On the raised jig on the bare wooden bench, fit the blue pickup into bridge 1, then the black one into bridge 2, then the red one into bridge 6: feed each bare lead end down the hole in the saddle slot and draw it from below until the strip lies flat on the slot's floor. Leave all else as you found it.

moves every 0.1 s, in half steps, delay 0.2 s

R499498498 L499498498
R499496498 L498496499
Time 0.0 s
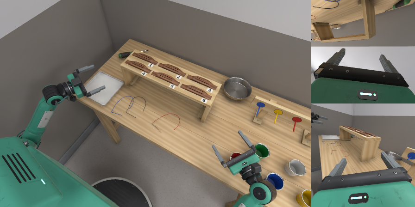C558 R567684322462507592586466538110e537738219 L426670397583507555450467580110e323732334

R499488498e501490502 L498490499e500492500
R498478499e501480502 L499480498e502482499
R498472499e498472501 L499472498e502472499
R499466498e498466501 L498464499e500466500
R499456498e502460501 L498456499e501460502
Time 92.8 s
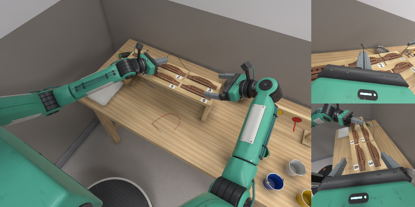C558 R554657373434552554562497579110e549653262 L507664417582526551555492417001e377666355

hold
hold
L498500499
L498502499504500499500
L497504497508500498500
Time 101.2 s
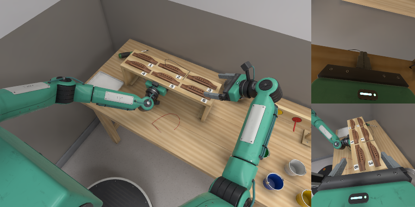C558 R554657373434552554562497579110e548653262 L508684418550482585414500551000e396655363

L496524495495500504500
L493534490491500505500
L490542486488500508500
L483544478482502511500
L477542469480504512500
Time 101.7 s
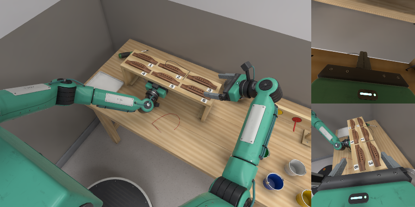C558 R554658373434552554562497579110e548653262 L507691416551488585414500551000e396657361

L471534463481506514500
L469526457480510516500
L463518452480512516500e445490520
L460514449480514516500
L460512447482516516500
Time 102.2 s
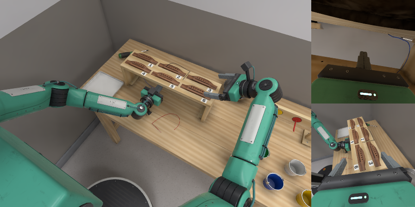C558 R554657373434552554562497579110e548653262 L501701408555509583417498555000e386659362

L459512445482516516500
L459512445480514516500
L458510448480514516500
L458512448482514516500
L460512447482514516500
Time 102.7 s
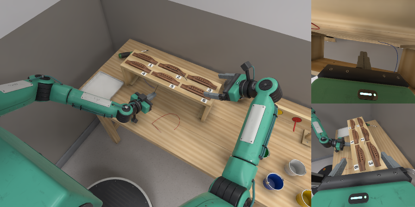C558 R554657373434552554562497579110e549653262 L489705392563536569426498568000e367653368

L466510454483512513500
L470508461486510510500e482476516
L478504473490508509500e489480513
L487502483493504506500e494488508
L493500490
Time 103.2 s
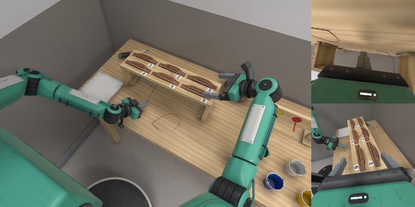C558 R554657373434552554562497579110e549654262 L480708380564553555435500576000e360648371

hold
hold
hold
hold
hold
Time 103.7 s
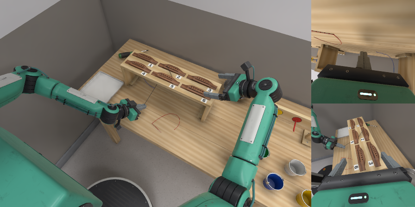C558 R554657373434552554562497579110e549653262 L479709378563556554435500576000e359647372

hold
hold
hold
hold
hold
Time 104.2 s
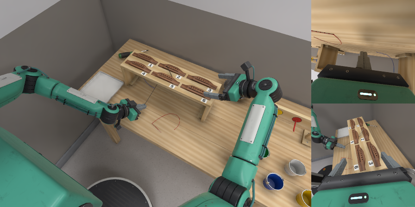C558 R554657373434552554562497579110e549653262 L479709378563556554435500576000e359647372

hold
hold
hold
hold
hold
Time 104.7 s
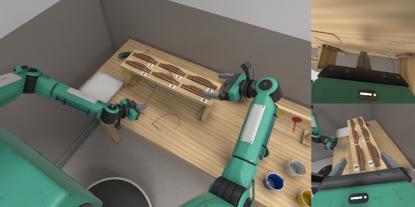C558 R554657373434552554562497579110e549653262 L479709378564556554435500576000e359647372

hold
hold
hold
hold
hold
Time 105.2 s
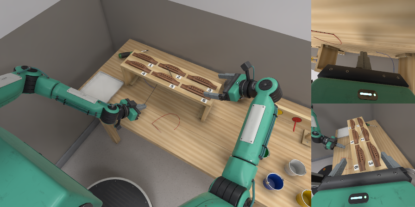C558 R554657373434552554562497579110e549653262 L479709378564556554435500576000e359647372

hold
hold
hold
hold
hold
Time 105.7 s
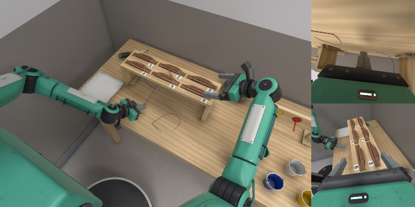C558 R554657373434552554562497579110e549653262 L479709378564556554435500576000e359647372

hold
hold
hold
hold
R491500505497502497460
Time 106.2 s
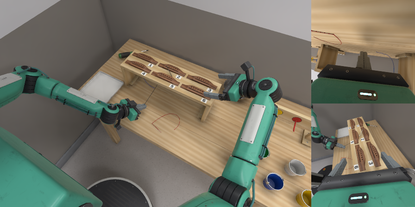C558 R554657373434552554562497579110e549653262 L479709378564556554435500576000e359647372

R483502513492504494460
R470504525486506487460
R457508537482508482464
R445512547477512479500
R437512555472514475500
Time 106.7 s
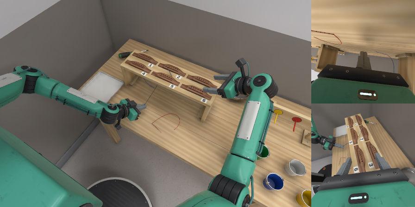C558 R549659377440561552564499576058e547652267 L479709378563556554435500576000e359647372

R433512558470514473500
R432512559471516473500
R431512557471516473500
R432512555470516473500
R432510555469516471500e445440593
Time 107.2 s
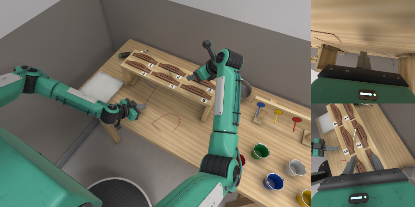C558 R532663394464585539575502566050e540644286 L479709378564556554435500576000e359647372

R434510554471514473500
R441512550474512476500
R449514541477512479500
R462514527485510484500
R473514516490506488500
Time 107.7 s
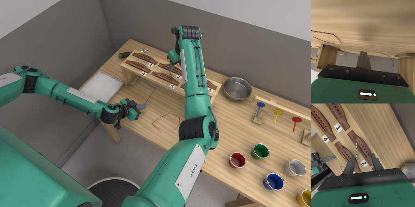C558 R515667410490598516583500555050e522628310 L478709378564556554435500576000e359647372

R489512505495502495500
R498506499
R501504498
hold
R499498496
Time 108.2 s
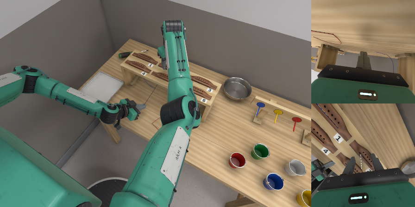C558 R510670414497600509585498552050e515624315 L478709378564556554435500576000e359647372

hold
R501498496501500498500
R502498493504498493500
R504498493507498488500
R504504493507498488500
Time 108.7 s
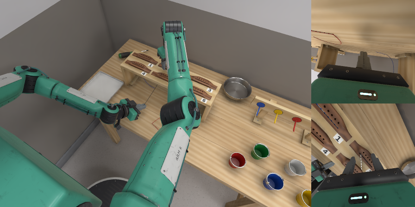C558 R510671414499600510585496552050e515625314 L478709378564556554435500576000e359647372

R504512493504498493500
R508510491
R512502490
R516498489500498500500
R517498487501494502500
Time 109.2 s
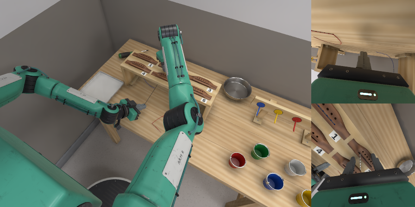C558 R511673412506599514584488553050e518628311 L478709378564556554435500576000e359647372

R518496489497486505500
R517496493496478507500
R510496499496478507500
R506496500495484505500
R502494499499492502500
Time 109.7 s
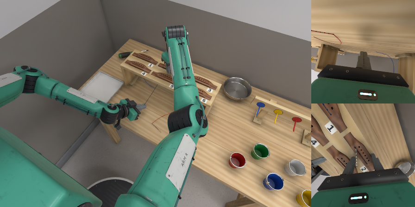C558 R516673411500599512577492563050e520627311 L478709378564556554435500576000e359647372

hold
R503498495500500500500
hold
R499498496
hold
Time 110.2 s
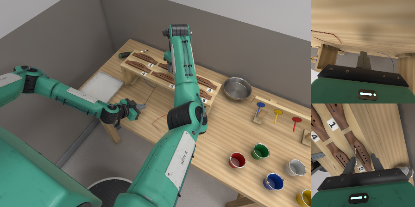C558 R517672411498599510573495568050e520626312 L478709378564556554435500576000e359647372

hold
R501498496
hold
hold
hold
